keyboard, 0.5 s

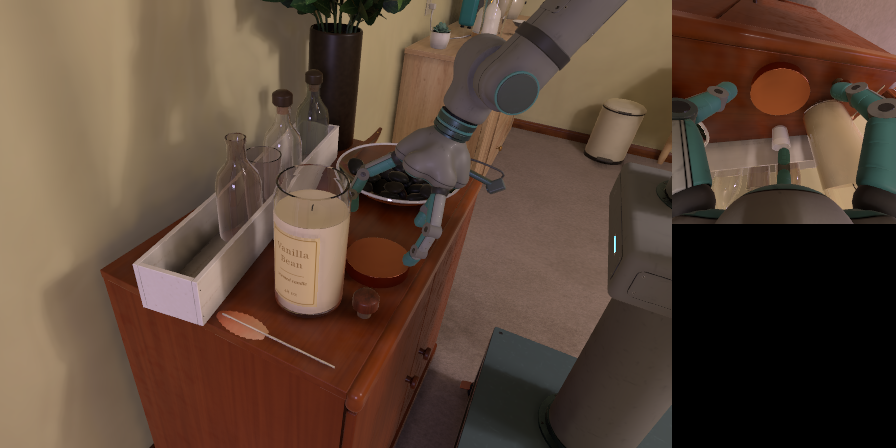R 129 425 627, -32 95 -1, -70 -25 -67, 140, tips 0 -80 179, 69 40 179, -69 40 179. Camera 522, 4 56 82, 100 -6 0

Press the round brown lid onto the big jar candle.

> a22 f47 i1 l16 x1
